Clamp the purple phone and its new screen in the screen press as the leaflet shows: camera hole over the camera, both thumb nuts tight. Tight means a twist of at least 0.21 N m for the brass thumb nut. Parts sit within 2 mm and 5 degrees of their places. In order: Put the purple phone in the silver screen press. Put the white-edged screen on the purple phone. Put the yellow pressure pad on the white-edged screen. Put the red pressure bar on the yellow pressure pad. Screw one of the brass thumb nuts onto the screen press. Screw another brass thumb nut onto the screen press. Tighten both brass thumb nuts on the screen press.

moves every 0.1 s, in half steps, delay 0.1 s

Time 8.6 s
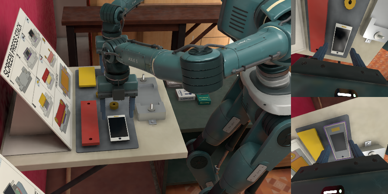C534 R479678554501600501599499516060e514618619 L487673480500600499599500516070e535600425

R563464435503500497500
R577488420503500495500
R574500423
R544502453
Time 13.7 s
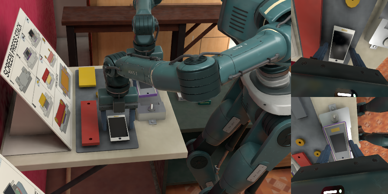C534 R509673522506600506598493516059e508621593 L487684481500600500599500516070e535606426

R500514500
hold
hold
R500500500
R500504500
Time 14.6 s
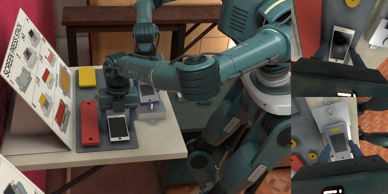C534 R510678521508599507598491516059e509623592 L487684481500600500599500516070e535606426

R502504499498500500500
R500504498494500501500
R500504500492500500500
R498504500494500501500
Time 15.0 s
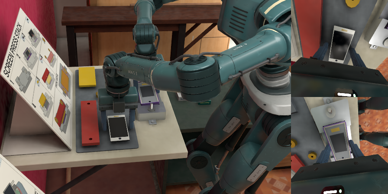C534 R510679521508600504598492516059e509624593 L487684481500600500599500516070e535606426

R496502499497500503500
R496502499498500510500
R498504500496500516500
R500508500497500512500
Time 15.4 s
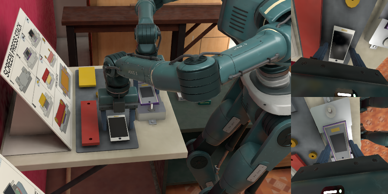C534 R510680521503600501599496516059e509624594 L487684481500600500599500516070e535606426

R500510502
R500512502
R500512500
hold
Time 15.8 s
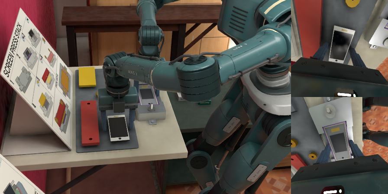C534 R510682521500600500599500516059e510625595 L487684481500600500599500516070e535606426

R500502500
hold
hold
R500502500500500500516 L500500500500500500475
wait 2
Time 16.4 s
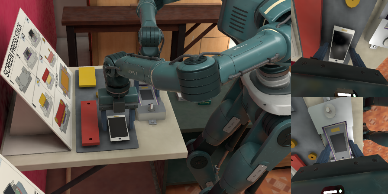C534 R510683521500600501599500516061e510625595 L487684481500600500599500516065e535606426

hold
hold
hold
R500492500
R500476500
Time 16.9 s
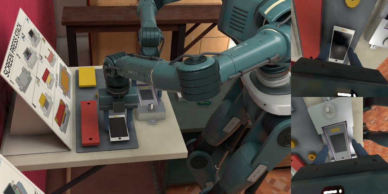C534 R510683521500600501599500516075e510625595 L487684481500600500599500516055e535606426

R488462507
R464454520
R438460535 L500492500
R419476545 L500476500
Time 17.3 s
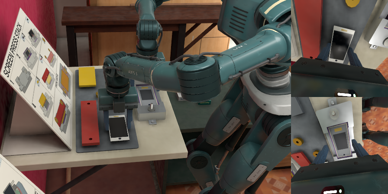C534 R507676523500600501599500516075e509622597 L487684481500600500599500516055e535606426

R408492550 L504454509
R403500553 L514436528500500498500e495462503
R403500555 L528438554e489464514
R405500555 L543460580500502498500
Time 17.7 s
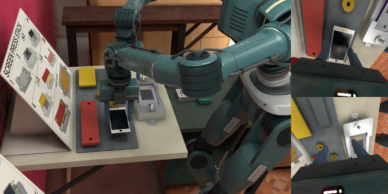C534 R489674532500600501599500516075e509618604 L489675483500600501599500516055e535601426

R406500552 L551486596501502496500
R408502550 L552498603
R412500549 L552502603
R424500542 L551502596500500498500e468500566
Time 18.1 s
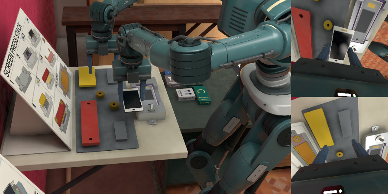C534 R469674543500600501599499516075e509615606 L498670502502600501599498516055e529599434

R443500532498500501500 L546510585
R460500519 L536522566503502497500
R476500513 L523532542
L510530519
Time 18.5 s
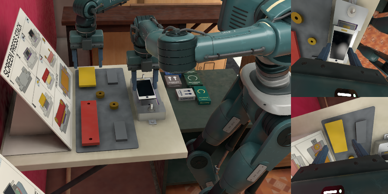C534 R456674551500600500599500516075e508614604 L508673519503600501599497515055e523601447

R498500501 L503522505500500498500
hold
hold
R500500500
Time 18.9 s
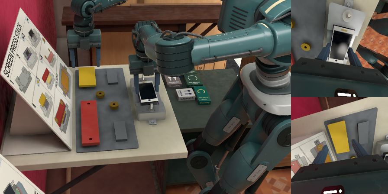C534 R455674551500600500599500516075e508614604 L509677522505600502599495515055e523604449

hold
R500506500 L500504498
R500520500 L502510499
R502536499 L502514499
R502544499 L500512500
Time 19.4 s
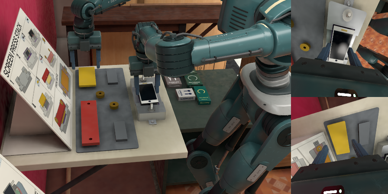C534 R455677551500600500599500516075e508615604 L510678521505600502599495515055e523605449

R502542499 L500508500
R500534500 L500504498
R500520500 L499502496
R500510500 L499502496498500500500
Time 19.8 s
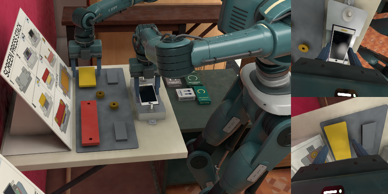C534 R455684551500600500599500516075e509618602 L510680521504600502599495515055e523606449

L499502498496500501500
L499502498
L498502500497500503500
R500500500502500499500 L498504500498500508500
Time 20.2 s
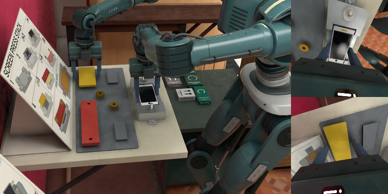C534 R455685551500600500599500516075e509619602 L509680521504600500599497515055e523605450

L500504500498500508500
R500500500500500500500
hold
hold
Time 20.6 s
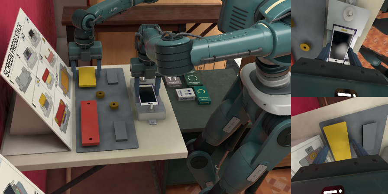C534 R455685551500600500599500516075e509619602 L509680521500600499599500515055e523605450

hold
R500500500500500500476 L500502500500500500511
hold
hold
hold
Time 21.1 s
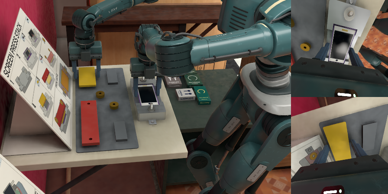C534 R455685551500600500599500516066e509619602 L509680521500600499599500515066e523605450

hold
hold
L500492500
R500500500500500500493 L500480500
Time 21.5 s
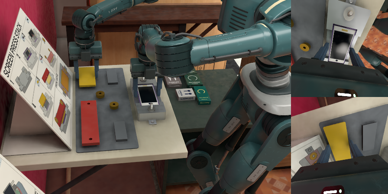C534 R455685551500600500599500516057e509619602 L509680521500600499599500515066e523605450

R500500500500500500504 L491464494
L475454477
R500492500 L454460458e510470467
R500478500 L436480442
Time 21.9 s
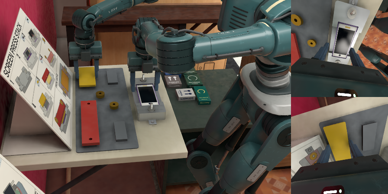C534 R455685551500600500599500516057e509619602 L506673518500600499599501515066e523602448

R505456495 L426496433
R519438488 L422502430
R540436477 L424502431
R568456465 L424502431
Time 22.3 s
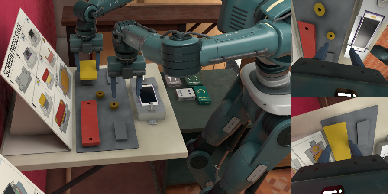C534 R458675550500600500599500516057e508615604 L490672505500600499599500515066e526600441

R585480452 L424504431
R593494448 L424504432e500504498
R594500448 L430502438e500502502
R594502448 L443500447e499502504
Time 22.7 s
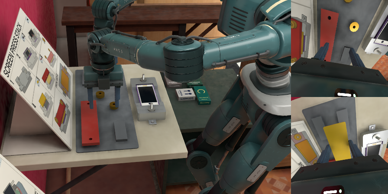C534 R475671540500600500599500516057e509615607 L475672490500600499599500515066e527601439

R595500447 L456500459500500500500e499502506
R595502447 L470504472
R593504448 L481502485
R585504452
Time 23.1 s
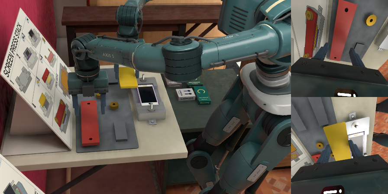C534 R495671529500600500599500516057e509617603 L466673483500600500599500515066e526602440

R574510458 L499498498
R557522468
R535530482
R516528492
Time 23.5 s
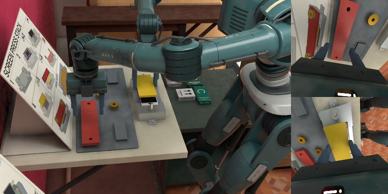C534 R509674522500600500599500516057e508620597 L466672482500600499599500515066e526602440

R505520497
hold
hold
hold
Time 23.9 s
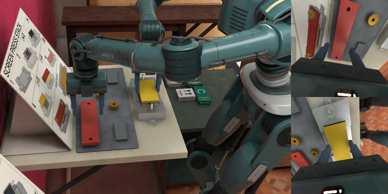C534 R510678521500600500599500516057e509622596 L466672482500600499599500515066e526602440

R498504501 L501514504
R498508501 L501530506502498500500
R498510500 L501544506
R500508500 L501544504
R500508500 L501536502
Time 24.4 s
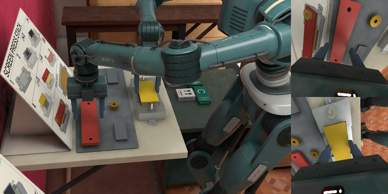C534 R510679521500600500599500516057e509623596 L466677483500600500599500516066e526605441

R500506500 L500526502
R500504500
R500504500
hold
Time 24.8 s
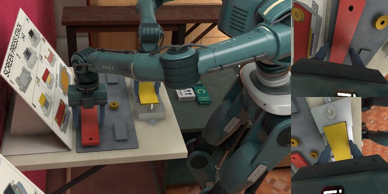C534 R510680521500600500599500516057e509623596 L466683484500600500599500516066e526608442

hold
hold
R500500500500500500510 L500500500500500500474
R500500500500500500509
hold
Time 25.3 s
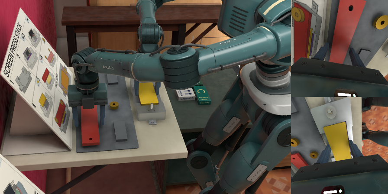C534 R510681521500600500599500516059e509624596 L466683484500600500599500516066e526608442

hold
hold
hold
R500490500 L500492500
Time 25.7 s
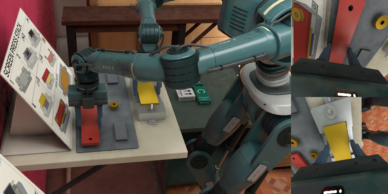C534 R510681521500600500599500516066e509624596 L466683484500600500599500516050e526608442

R500474500 L500478500
R494456515500498500500 L507454506e500472490
R484446541 L521434517e504460482
R469454571500486500500 L541434534e507460479
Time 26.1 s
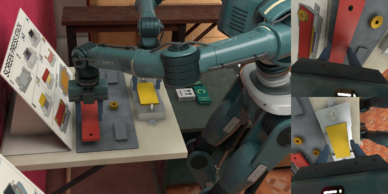C534 R509674523500600500599500517066e509621597 L467677484500600500599500516050e526606441

R460474591500464500500 L564458552e509468481
R455494604500448500500 L579482564
R452500608500442500500 L585494567
R452502608502440500500 L585498567500500500500
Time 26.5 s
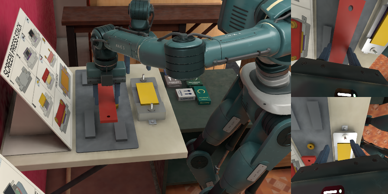C534 R500670542500600500591500542066e512615614 L480670495499600500599501516050e527599438

R452500606502440500500 L584498569
R456500597500440500500 L583498567e490494518
R463500586500440500500 L577500564e488494524
R472500567500442500500 L569500555e488496526
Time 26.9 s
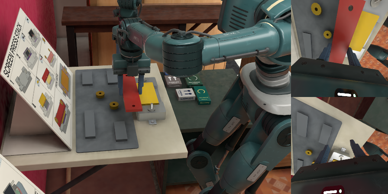C534 R491670563500600500565500576066e520612630 L498670509499600500599501516050e526599440

R479498546501448502500 L557500546
R488500526501462502500 L542502533
L528504521
L514504511
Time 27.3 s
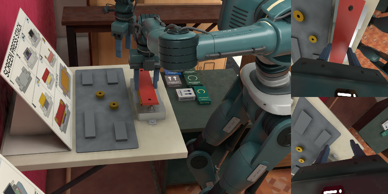C534 R487670572500600500537500593066e524610636 L509670517499600500599501516050e524599445

L505502505
R500500500
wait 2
L500500500500500502500
L500504500
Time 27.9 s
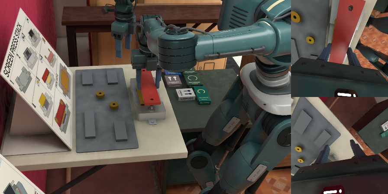C534 R487670572500600500537500593066e524610637 L510671518500600500599500516050e524599446

L500508500
L500510500
L500510500
L500508500
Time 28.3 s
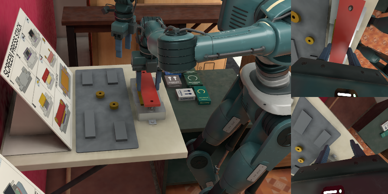C534 R487670572500600500537500593066e524610637 L510673518499600500599501516050e524600446

L500510500
L500510500
L500510500
L500510500
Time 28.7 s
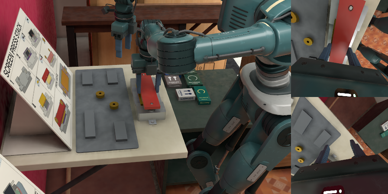C534 R487670572500600500537500593066e524610637 L510675518499600499599501516050e524602446

L500508500
L500506500
hold
L500502498
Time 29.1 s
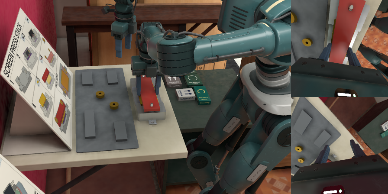C534 R487670572499600500537500593066e524610637 L510677518499600500599501516050e524603447

hold
hold
L500498500500500500500
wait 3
L500500500500500500510
L500500500500500500509
hold
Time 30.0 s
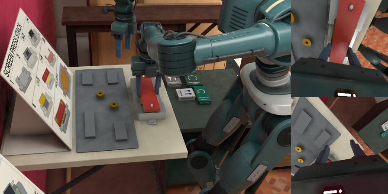C534 R487670572500600500537500593066e524610637 L510677518499600500599501516056e524603446

hold
L500498500
L500494500
L500484500
L496472499
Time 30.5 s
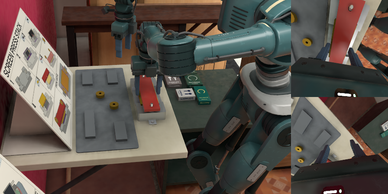C534 R487670572500600500537500593066e524610637 L510676518499600500599501516059e524603446

L487466495500490500500
L468472488500468500500
L451484482500442500500
L440500477500422500500
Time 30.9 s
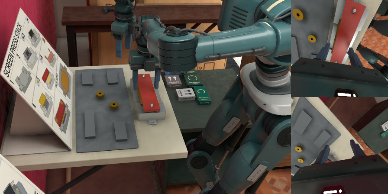C534 R487670572499600500537500593066e524610637 L507671517499600500597501525059e524600445

L438510477500412500500e500502500
L440514477500408500500
L443514480500408500500
L451514482500410500500
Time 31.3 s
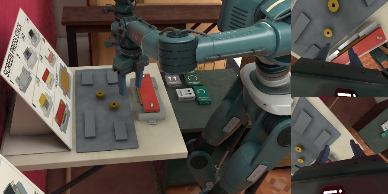C534 R487670572500600500537500593066e524610637 L494671513500600500566501575059e524601445

L458512486500410500500
L466508488500410502500e499506506
L474506490500412502500e499502504
R500500500 L481504493500422502500e499500504
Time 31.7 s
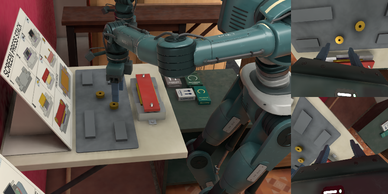C534 R487670572499600500537500593066e524610637 L485674510501600500506500600059e524604447

L489504495500440500500e500498502
L494502499500468500500e500500502
hold
hold
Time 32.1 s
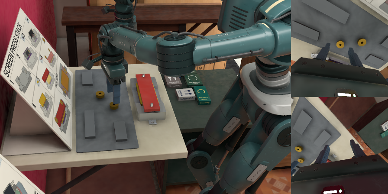C534 R487670572500600500537500593066e524610637 L482675508501600500464501593059e523603447

hold
L502514500500494500485
L501528502500484500500
L501538504500480500500
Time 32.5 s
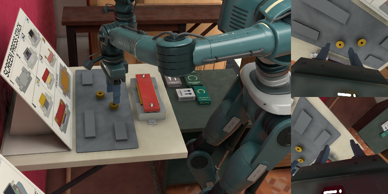C534 R487670572499600500537500593066e524610637 L482675509500600500462500593058e523604448

L501540504500480500500
L503534503500486500500
L502524500500492502500
L500512500
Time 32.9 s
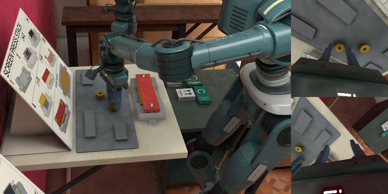C534 R487670572500600500537500593066e524610637 L483683509501600500450501587044e523609449

hold
hold
hold
R500500500500500500478 L500500500500500500475
hold
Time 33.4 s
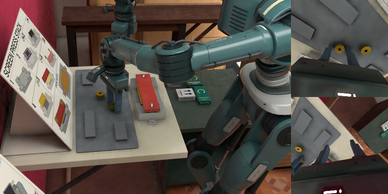C534 R487670572500600500537500593066e524610637 L483685510500600500449500586044e523609449

hold
hold
hold
hold
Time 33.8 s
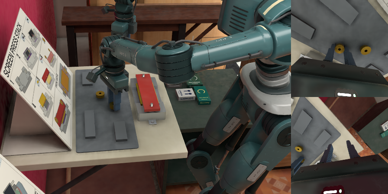C534 R487670572500600500537500593044e524610637 L483685510500600500449500586029e523609449

R496500491500494500500 L500490500500498498500
R491504475500484500500 L500476500500496498500
R481508450500474500500 L505452497500486500500
R471512425500468500500 L518430494500470502500e504460476
R463512405500464500500 L542430487500458500500e512452458
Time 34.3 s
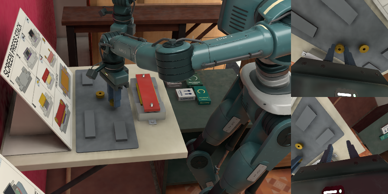C534 R485671567500600500528500596044e521610632 L483680509501600500446501584029e523607448

R461514394500462500500 L572452476500454500500
R460514392500464500500 L589478470500454500500
R460514392500464500500 L594492469500454498500
R462514401500464502500 L585500473500454498500
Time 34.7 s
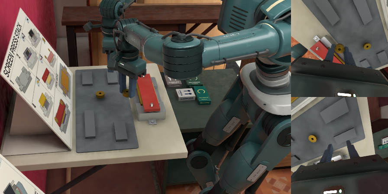C534 R477674546500600500502500600044e510613612 L496669505499600500422500563029e527600438

R467514414500462502500 L571504478500452498500
R475510434500464502500 L553506486500456500500e517496473
R482506455500470500500 L535508492500462500500e509500488
R490502475500480500500 L517506496500472500500
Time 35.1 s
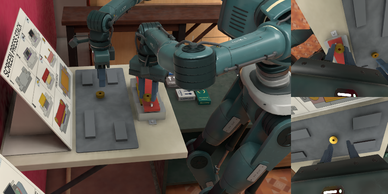C534 R470676528500600500476500597044e506614593 L511670500500600500406500534029e532600429

R496502491500490502500
hold
R500500502
hold
